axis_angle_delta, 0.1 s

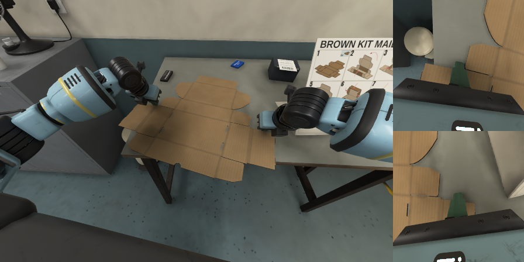R 615 -160 815, 50 6 -87, 14 -99 1, 0. L 674 288 815, 49 -4 -87, -9 -100 0, 0. Base. Head 11 49. Camera 219 15 1211, 64 13 -76, 20 -98 0

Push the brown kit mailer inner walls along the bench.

right position: -0.1 0.0 -0.3; rotation: -0.18 0.98 -0.06 0.4
left position: -3.2 0.2 -0.6; rotation: -0.06 0.32 0.94 3.2
base: 0.0 0.0 0.0
